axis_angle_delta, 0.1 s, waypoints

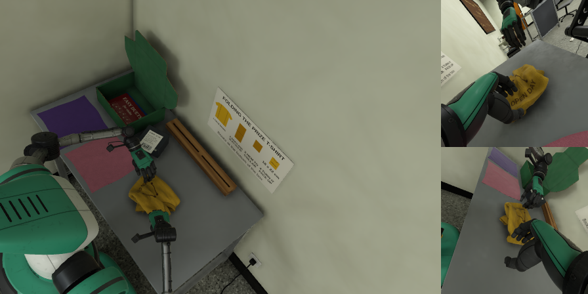R 359 -45 111, 0 -1 -100, 42 91 -1, 48, tips 15 15 124, 21 78 126, 4 79 126, -13 79 122, -28 81 110. L 467 196 64, -8 -29 -95, -4 96 -29, 42, tips 15 -18 124, 21 -75 125, 4 -76 125, -13 -76 122, -27 -78 110. Base. Camera 19 -428 1534, 48 30 -82, 74 -65 19

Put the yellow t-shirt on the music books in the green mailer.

right position: 1.7 4.2 0.0; rotation: 0.00 -0.19 0.98 2.5; gripper: 4.8; thumb: 0.0 0.0 0.0; index: 0.0 -0.1 0.0; middle: 0.0 -0.1 0.0; ring: 0.0 0.0 0.0; little: 0.0 -0.1 0.0
left position: 0.4 0.3 0.9; rotation: 0.62 -0.49 0.62 4.1; gripper: 4.5; thumb: 0.0 0.2 0.0; index: 0.0 -0.1 0.0; middle: 0.0 -0.2 0.0; ring: 0.0 -0.1 0.0; little: 0.0 -0.2 0.0
base: 0.0 0.0 0.0
